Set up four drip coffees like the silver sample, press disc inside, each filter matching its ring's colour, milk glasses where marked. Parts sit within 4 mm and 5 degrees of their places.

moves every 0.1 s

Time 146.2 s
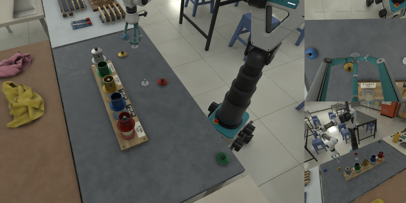C551 R469689522499600500486500401010t500489698i510505698m490505698e544604573

R470461441t500502499e451481462
R469463440m503498499
R469465440
R469466439i497498499
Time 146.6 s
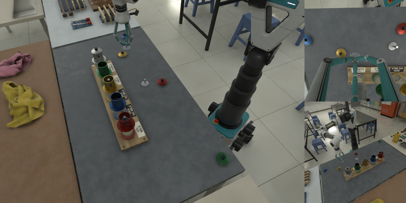C551 R457676501500600500486500401010t500488698i510506698m490505698e528598560

R469468439
R469469438
R468470438t500502500e464474440
R468471437e467473436
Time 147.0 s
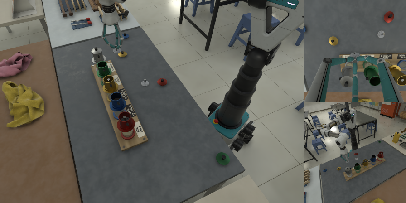C551 R446666481500600500486500401010t500488698i510506698m490505698e515590543

R468474437i497497499
R468478437
R472486444t500503499
R478497456m503499499
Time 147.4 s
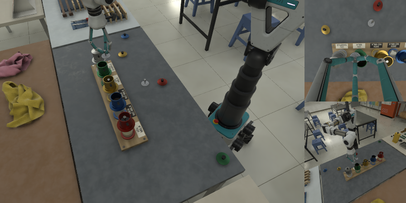C551 R435659461500600500486500401010t500488699i510505699m490505698e506583521

R487505472i496498498
R494507487
R499505495
Ri497498499m503498499
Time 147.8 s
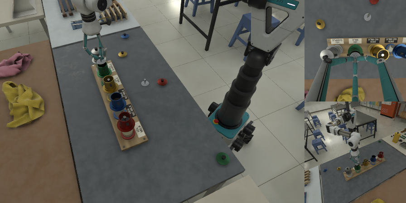C551 R431661454500600500486500401010t500488698i510505698m490505698e503583513

hold
hold
hold
hold
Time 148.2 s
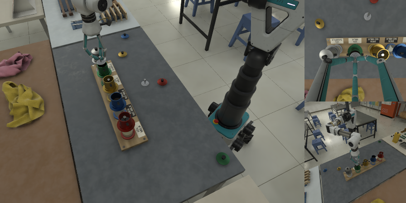C551 R431662454500600500486500401010t500488698i510505698m490505698e503583513

hold
R503498501
R503497502
hold
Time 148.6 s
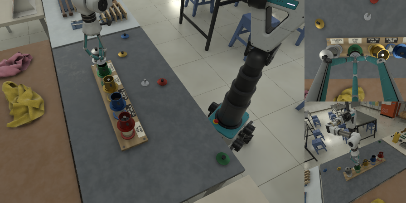C551 R431661454500600500486500401010t500488698i510505698m490505698e503583513

hold
hold
hold
R503504501
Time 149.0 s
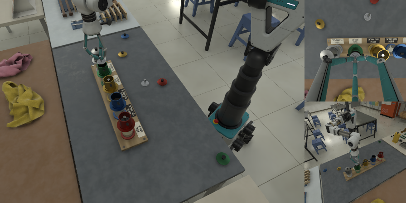C551 R431661455500600500486500401010t500488698i510505698m490505698e504583513

R503510501
R503514501
R502515501
R502517500e498505495
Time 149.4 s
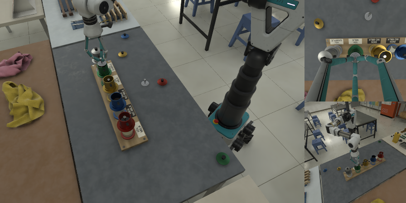C551 R431665455500600500486500401010t500488698i510505698m490505698e503584514

R502519500e498504494
R502519500e498505494
R502516500
hold
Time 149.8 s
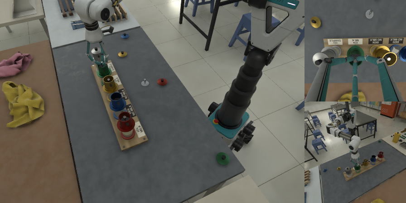C551 R431672455500600500486500401010t500488698i510505698m490505698e503586513

R502503500
hold
hold
Rt500501499i498499499m502499499
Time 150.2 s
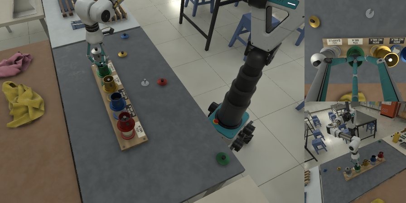C551 R431673455500600500486500401010t500488698i510505698m490505698e503586513

Rt500501500i500500501m500500501
Rt500499500i501500500m499501500
Rt500498500i501501500m498501500
R502497500
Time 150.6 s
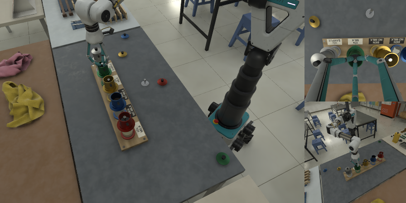C551 R431673455500600500486500401013t500487698i511506699m489506699e503586513

hold
R502495500i501500500
R502493500
R502489500
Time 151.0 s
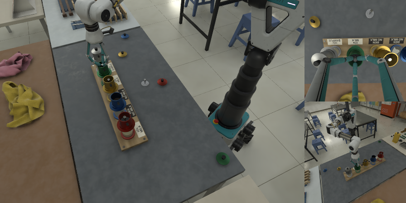C551 R431672455500600500486500401014t500486698i512506698m488506699e503586513

R502485500i501501500m499501500
R502485500t500499501m498501501
R502489501t500498501i502501501m498501501
Ri501501501m499501501
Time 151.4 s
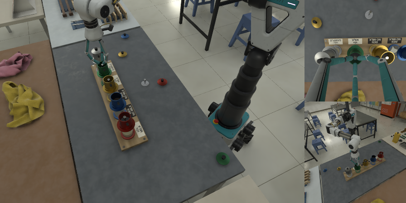C551 R431668455500600500486500401017t500485699i513507699m487507699e503585513

Ri501501501m499501500
R502498500
Rt500499500
hold
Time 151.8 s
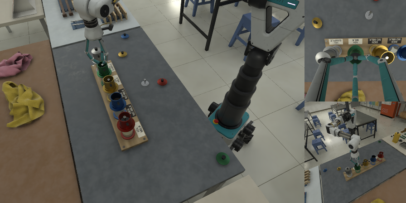C551 R431668455500600500486500401020t500484699i514508700m486508699e503585514

hold
R505491504t500494500i505503500m495503500
R509485510t500490500i509505500m491505500
R518486524i508505500
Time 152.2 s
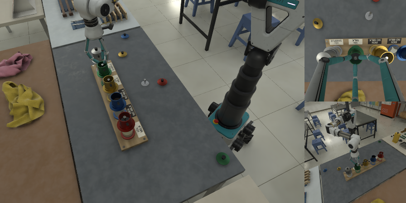C551 R432667455500600500486500401027t500480699i517510700m483510699e504584515

R526492539
R531503551
R531511558
R529518560
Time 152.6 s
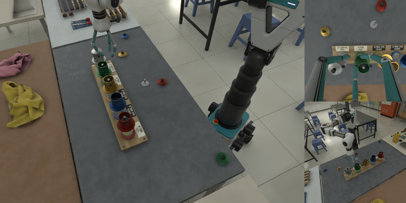C551 R439665467499600500486500401041t500473699i523513700m477513699e509587532

R525522561
R521525562
R517528562
R512530562
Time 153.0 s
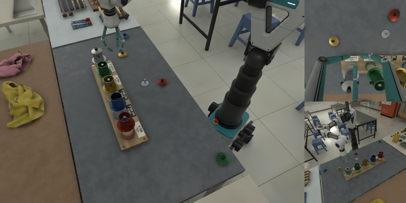C551 R447674489499600500486500401041t500473699i523513700m477513699e519593549

R508533561
R504535559
R502538557
R499542552
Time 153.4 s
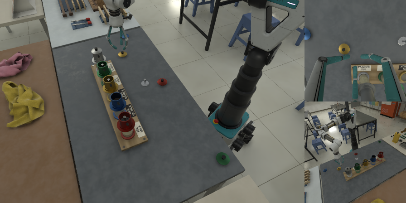C551 R449686509500600500486500401041t500473699i523513700m477513699e526597559

R498543545e506506505
R498539532e500504499
R499531519e497504496
R500519508
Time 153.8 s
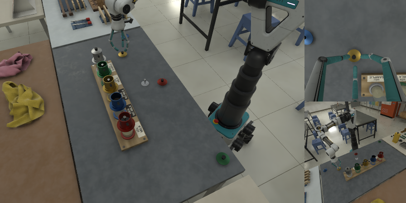C551 R448698520500600500486500401041t500473699i523513700m477513699e528598560

hold
hold
hold
hold
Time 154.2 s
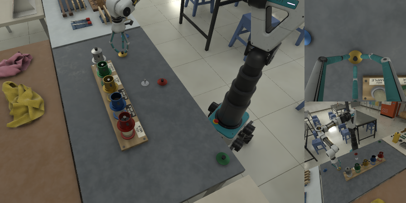C551 R448702522500600500486500401041t500473699i523513700m477513699e528599560

hold
hold
R501498499
hold
